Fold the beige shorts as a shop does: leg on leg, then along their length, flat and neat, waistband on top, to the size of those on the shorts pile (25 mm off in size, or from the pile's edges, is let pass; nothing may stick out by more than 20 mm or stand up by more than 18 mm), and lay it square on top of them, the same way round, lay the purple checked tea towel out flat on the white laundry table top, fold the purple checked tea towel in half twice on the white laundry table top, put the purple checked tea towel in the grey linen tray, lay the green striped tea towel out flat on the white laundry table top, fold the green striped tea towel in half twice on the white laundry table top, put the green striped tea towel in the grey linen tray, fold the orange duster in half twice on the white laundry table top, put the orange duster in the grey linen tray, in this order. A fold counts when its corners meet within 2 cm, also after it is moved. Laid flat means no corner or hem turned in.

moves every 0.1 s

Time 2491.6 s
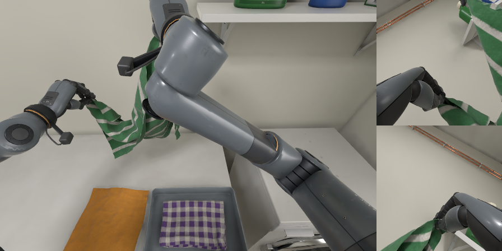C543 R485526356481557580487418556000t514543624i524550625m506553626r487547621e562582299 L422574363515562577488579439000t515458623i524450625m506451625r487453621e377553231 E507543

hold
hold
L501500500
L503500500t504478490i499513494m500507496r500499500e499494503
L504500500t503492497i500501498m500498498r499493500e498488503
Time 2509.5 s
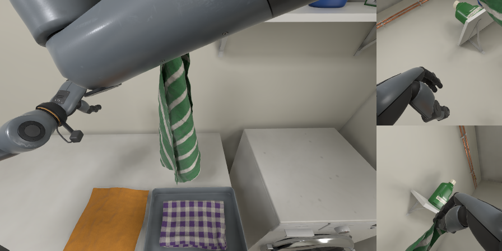C543 R494521349541571557541429557000t514543624i524550625m506552626r487547621e547487273 L428575364516564575487577437047t517485624i526422625m506421625r485422621e376539239 E507543

R504497497499510501500e484497493
R504498498499510501500e483498493
R504498498498511502500e482499492
R504497497498511502500e483500495
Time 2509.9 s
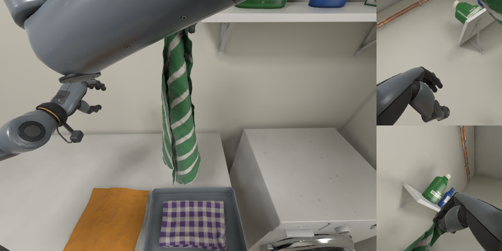C543 R496520347549573547553432550000t514543624i524550625m506552626r487547621e540485269 L428575364516564575487577437047t517485624i526422625m506421625r485422621e376539239 E507543

R503497497498511501500e483500494
R504497497498511501500e483501494
R504497497499510501500e486503497
R504498498499510501500e488503498
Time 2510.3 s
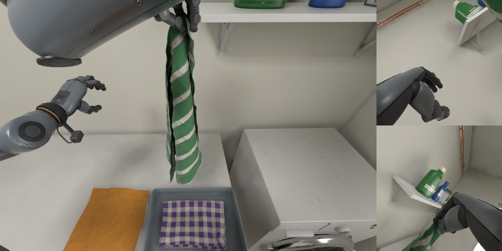C543 R498519346554575538561434544000t514543624i524550625m506552626r487547621e533486268 L428575364516564575487577437047t517485624i526422625m506421625r485422621e376539239 E507543

R503498498499508501500e488503497
R503498498499506501500
R502499499499504501500e493501496
hold
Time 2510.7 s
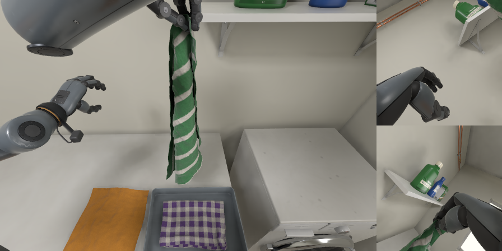C543 R499519344556577530567436538000t514543624i524550625m506552626r487547621e529487266 L428575364516564575487577437047t517485624i526422625m506421625r485422621e376539239 E507543

R500499499
hold
hold
hold
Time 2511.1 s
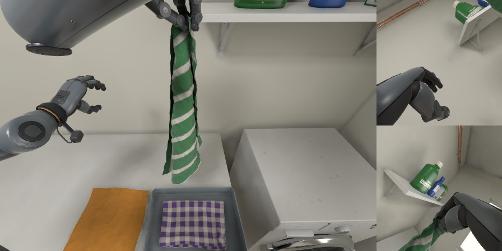C543 R499519344556577530567436537000t514543624i524550625m506552626r487547621e529487266 L428575364516564575487577437047t517485624i526422625m506421625r485422621e376539239 E507543

hold
hold
hold
hold
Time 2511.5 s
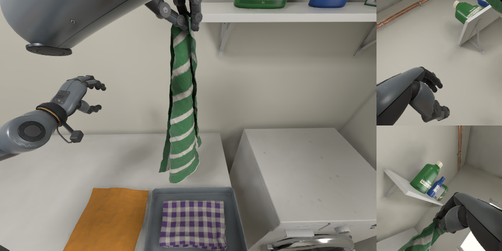C543 R499519344556577530567436537000t514543624i524550625m506552626r487547621e529487266 L428575364516564575487577437047t517485624i526422625m506421625r485422621e376539239 E507543

hold
hold
hold
hold
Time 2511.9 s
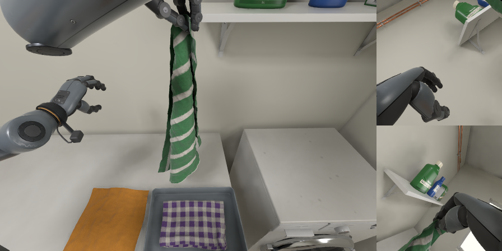C543 R499519344556577530567436537000t514543624i524550625m506552626r487547621e529487266 L428575364516564575487577437047t517485624i526422625m506421625r485422621e376539239 E507543

hold
hold
hold
hold
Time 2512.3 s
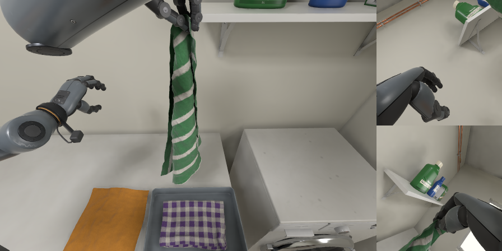C543 R499519344556577530567436537000t514543624i524550625m506552626r487547621e529487266 L428575364516564575487577437047t517485624i526422625m506421625r485422621e376539239 E507543

hold
hold
hold
hold
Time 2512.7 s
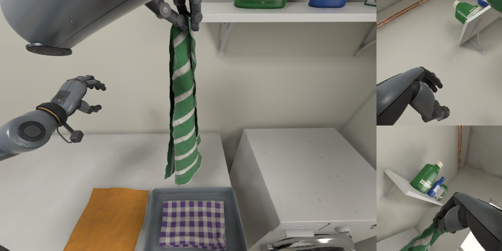C543 R499519344556577530567436537000t514543624i524550625m506552626r487547621e529487266 L428575364516564575487577437047t517485624i526422625m506421625r485422621e376539239 E507543

hold
hold
hold
hold
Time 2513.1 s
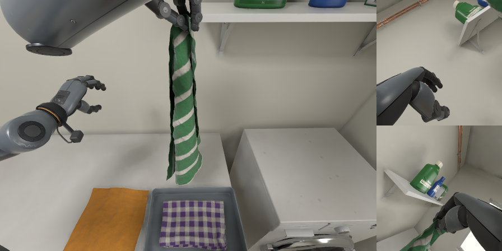C543 R499519344556577530567436537000t514543624i524550625m506552626r487547621e529487266 L428575364516564575487577437047t517485624i526422625m506421625r485422621e376539239 E507543

hold
hold
hold
hold
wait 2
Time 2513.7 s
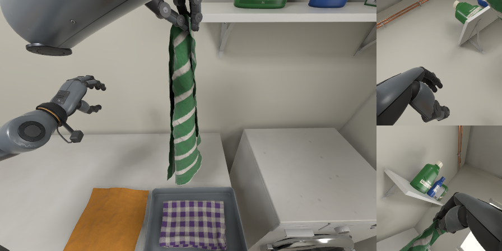C543 R499519344556577530567436537000t514543624i524550625m506552626r487547621e529487266 L428575364516564575487577437047t517485624i526422625m506421625r485422621e376539239 E507543

hold
hold
hold
hold
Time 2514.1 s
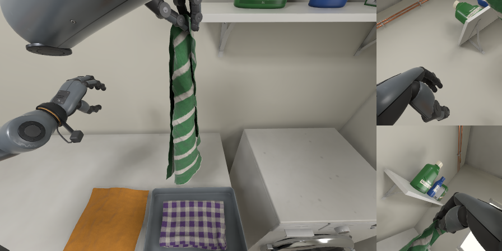C543 R499519344556577530567436537000t514543624i524550625m506552626r487547621e529487266 L428575364516564575487577437047t517485624i526422625m506421625r485422621e376539239 E507543

hold
hold
hold
hold
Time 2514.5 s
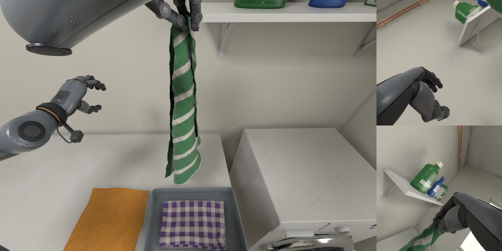C543 R499519344556577530567436537000t514543624i524550625m506552626r487547621e529487266 L428575364516564575487577437047t517485624i526422625m506421625r485422621e376539239 E507543

hold
hold
hold
hold
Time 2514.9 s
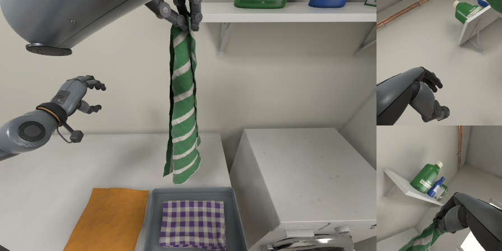C543 R499519344556577530567436537000t514543624i524550625m506552626r487547621e529487266 L428575364516564575487577437047t517485624i526422625m506421625r485422621e376539239 E507543

hold
hold
hold
hold
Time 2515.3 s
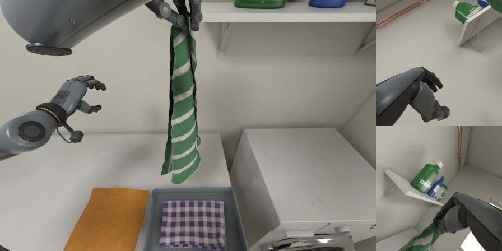C543 R499519344556577530567436537000t514543624i524550625m506552626r487547621e529487266 L428575364516564575487577437047t517485624i526422625m506421625r485422621e376539239 E507543

hold
hold
hold
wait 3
L500501500499500500500
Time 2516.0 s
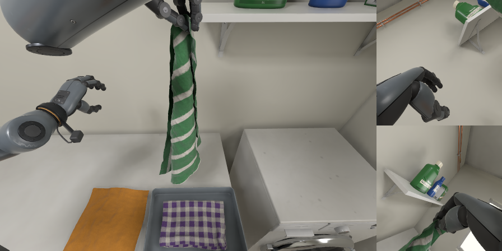C543 R499519344556577530567436537000t514543624i524550625m506552626r487547621e529487266 L428575364516564575487577437047t517485624i526422625m506421625r485422621e376539239 E507543

L499503500498500500500
L498505501497500501500e500495502
L497507501496500502500e501493504
L496510502495500502500e500493504
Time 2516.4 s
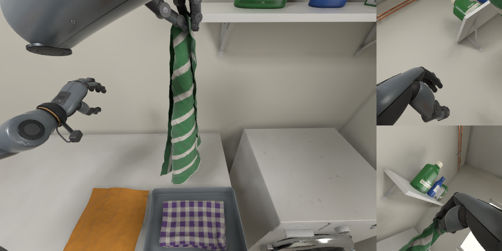C543 R499519344556577530567436537000t514543624i524550625m506552626r487547621e529487266 L427578365515568571485573433047t517485624i526422625m506421625r485422621e376537240 E507543

L495513502493500501500e500494504
L495515502492500501500e500493505
L495517502491500502500e501492508
L496519501489500502500e501491509
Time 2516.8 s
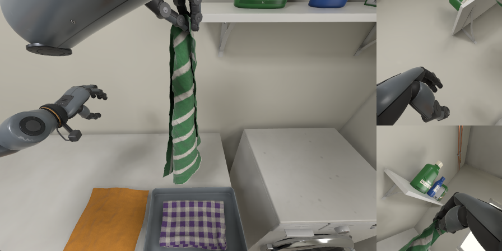C543 R499519344556577530567436537000t514543624i524550625m506552626r487547621e529487266 L425585365513577562483563424047t517485624i526422625m506421625r485422621e377534243 E507543

L497522501488501501500e501493511
L498524500488501501500e501494513
L500526499487502500500e501494514
L502528498486502499500
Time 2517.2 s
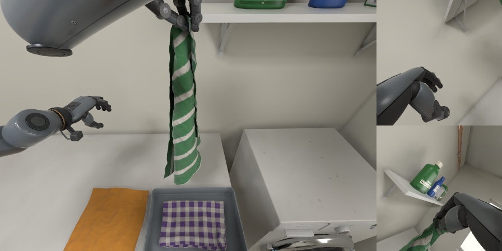C543 R499519344556577530567436537000t514543624i524550625m506552626r487547621e529487266 L424597365514588545481547414047t517485624i526422625m506421625r485422621e377532248 E507543

L504529497485503498500
L507530495485503497500
L509531493485503495500
L511531491485504493500
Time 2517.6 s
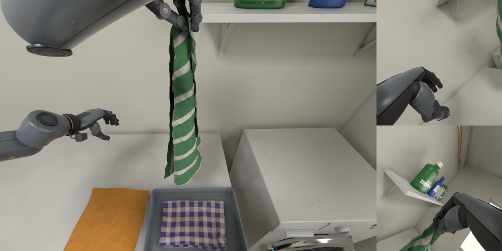C543 R499519344556577530567436537000t514543624i524550625m506552626r487547621e529487266 L428611361522595522479527406047t517485624i526422625m506421625r485422621e377532256 E507543

L513531490485504492500e499509516
L515530489486504490500e499514515
L516530487486503488500e498517512
L517527487486503486500e498519511
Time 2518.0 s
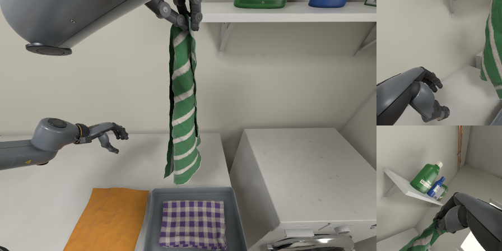C543 R499519344556577530567436537000t514543624i524550625m506552626r487547621e529487266 L436624355539592500476510403047t517485624i526422625m506421625r485422621e377537262 E507543

L517524486487502485500e498521508
L515521486488500483500e498523505
L513519487490499482500e497524501
L510515488492498481500e497526497
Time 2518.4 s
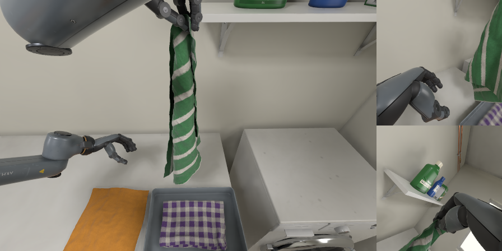C543 R499519344556577530567436537000t514543624i524550625m506552626r487547621e529487266 L443632349561577485477499403047t517485624i526422625m506421625r485422621e376548265 E507543

L505513489492496481500e496526493
Re500500499 L500511490493495480500e497525491
L495508492496493481500e497524486
L490507494497491482500e498523485
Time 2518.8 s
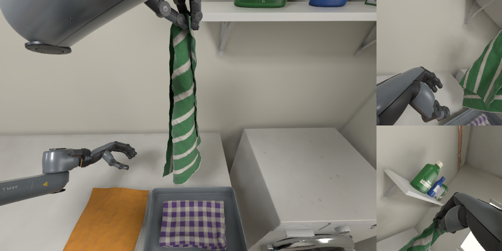C543 R499518344556577530567436537000t514543624i524550625m506552626r487547621e529487266 L442635345583554486485496401047t517485624i526422625m506421625r485422621e375558260 E507543

L485505494498490482500e498519481
L479504494499488483500e498517479
L475505493500487485500e499518478
L471503494501487487500e500515477
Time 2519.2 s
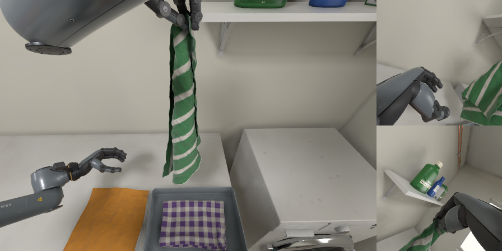C543 R499519344556577530567436537000t514543624i524550625m506552626r487547621e528487266 L432636344595532502503497400047t517485624i526422625m506421625r485422621e374567252 E507543

L468503493502486488500e500511479
L467503492502486490500e500508479
L466502491502487491500e501508478
L466502490502488493500
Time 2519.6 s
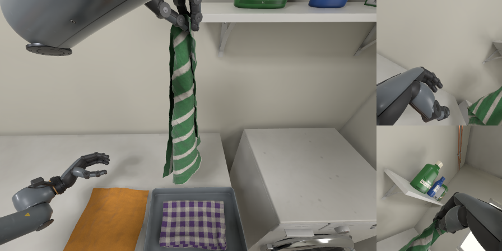C543 R499519344556577530567436537000t514543624i524550625m506552626r487547621e528487266 L417637341596517522523498403047t517485624i526422625m506421625r485422621e374571242 E507543

L468502489502488494500
L471501490502489495500
L474500491502490497500
L478500492502492498500
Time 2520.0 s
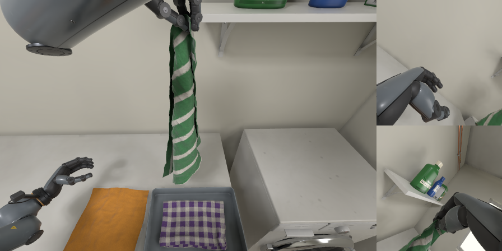C543 R499519344556577530567436537000t514543624i524550625m506552626r487547621e529487266 L404637337592511538539499408047t517485624i526422625m506421625r485422621e375572235 E507543

L484500493502494498500
L488500495501496499500
L493500497501498499500
hold
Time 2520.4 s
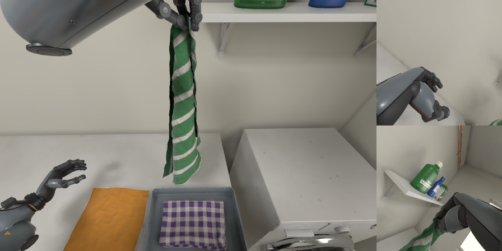C543 R499519344556577530567436537000t514543624i524550625m506552626r487547621e528487266 L399637336590509543543500410047t517485624i526422625m506421625r485422621e375572232 E507543

hold
hold
L508500496500499500500r500499500
L517501491500497500500t500501500i500499500m500499500
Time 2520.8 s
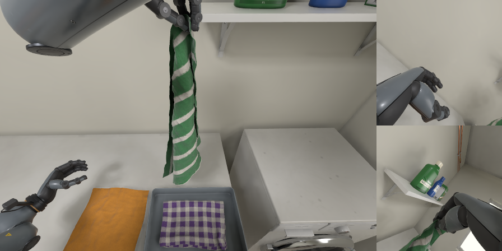C543 R499519344556577530567436537000t514543624i524550625m506552626r487547621e529487266 L401637334589508544545500410047t517485624i526422625m506421625r485421621e375572231 E507543

L526502487500496500500
L534503484500495499500t500501500r500499500
L537503483500495499500t500501500i500499500r500499500
L537503483501495499500t500502500i500499500m500499500r500498500
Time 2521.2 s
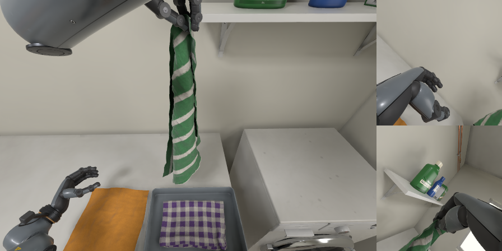C543 R499519344556577530567436537000t514543624i524550625m506552626r487547621e528487266 L414638329586508550550499414048t517486624i526421625m506421625r485421621e379576220 E507543

L537503485501495499500
L537502486500495499500i500499500m500499500
L537502485500495499500i500499500m500499500
L537502485501495499500
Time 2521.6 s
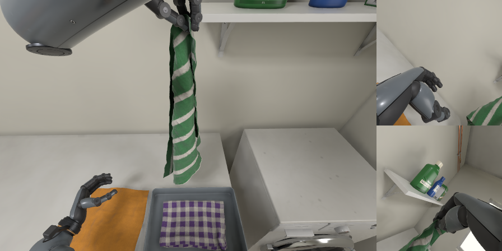C543 R499519344556577530567436537000t514543624i524550625m506552626r487547621e529487266 L432639322581506558558499419051t517487624i527420625m506419625r484419621e388585206 E507543

L538503485501494499500
L538503486501492499500e537521473
L539503486502491499500e541520475
L538502487502492499500
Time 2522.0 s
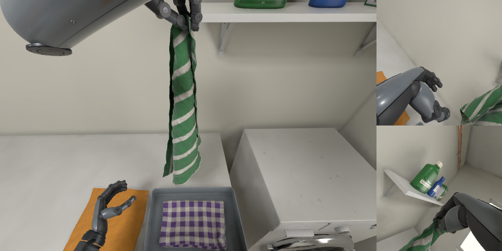C543 R499519344556577530567436537000t514543624i524550625m506552626r487547621e528487266 L448640316573503568568500427051t517487624i527419625m506419625r484419621e405595194 E507543

L534501489501493498500
L530501491501493498500
L523501494501495499500
L516501495501497500500
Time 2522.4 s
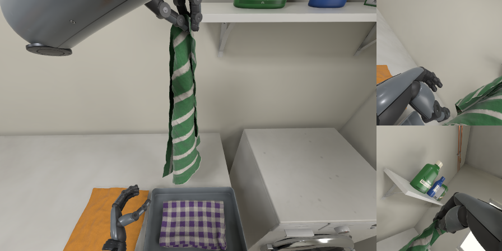C543 R499519344556577530567436537000t514543624i524550625m506552626r487547621e528487266 L460640313566500575575500434051t517487624i527419625m506419625r484419621e419599188 E507543

L507501497
hold
L500500500
R500500500
